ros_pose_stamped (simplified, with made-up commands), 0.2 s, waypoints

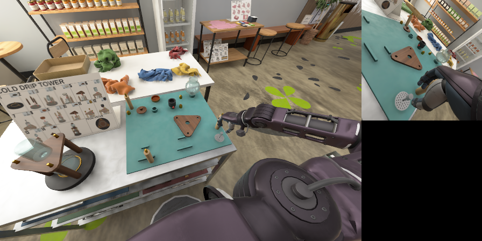R 311 -370 922, 0 0 -100, 100 9 0, 29, tips 13 19 105, 19 61 106, 5 61 105, -9 34 56, -18 33 50. Base. Head -28 52. Camera 116 -39 1393, 55 -29 -78, -46 -89 0
pose: {position: {x: 0.3113, y: -0.3703, z: 0.9220}, orientation: {x: 0.676, y: 0.737, z: 0.001, w: 0.000}}
gripper: {position: 0.0294}
thumb: {thumb_x: 0.0126, thumb_y: 0.0187, thumb_z: 0.1048}
index: {index_x: 0.0195, index_y: 0.0606, index_z: 0.1057}
middle: {middle_x: 0.0053, middle_y: 0.0607, middle_z: 0.1054}
ring: {ring_x: -0.0086, ring_y: 0.0339, ring_z: 0.0556}
little: {little_x: -0.0181, little_y: 0.0329, little_z: 0.0503}
base: {forward: 0.0000, left: 0.0000, turn_left: 0.000}
head: {pan: -0.481, tilt: 0.900}

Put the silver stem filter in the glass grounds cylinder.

pose: {position: {x: 0.3118, y: -0.3697, z: 0.9118}, orientation: {x: 0.676, y: 0.737, z: 0.001, w: 0.000}}
gripper: {position: 0.0296}
thumb: {thumb_x: 0.0127, thumb_y: 0.0183, thumb_z: 0.1051}
index: {index_x: 0.0195, index_y: 0.0608, index_z: 0.1057}
middle: {middle_x: 0.0053, middle_y: 0.0609, middle_z: 0.1057}
little: {little_x: -0.0179, little_y: 0.0330, little_z: 0.0504}
base: {forward: 0.0001, left: 0.0000, turn_left: 0.000}
